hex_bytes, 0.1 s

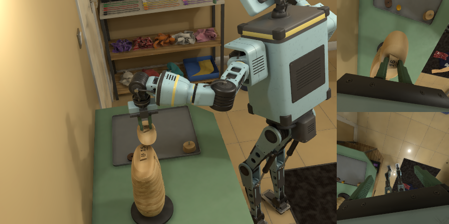R 236 845 2088, 0 100 0, 79 0 61, 110. L -169 1002 1205, 0 100 1, 99 0 16, 25. Base. Camera 1395, -5 61 79, 100 8 0

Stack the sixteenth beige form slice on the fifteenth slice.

8008008008008008000006DB7C97F9800802857FFF800800800
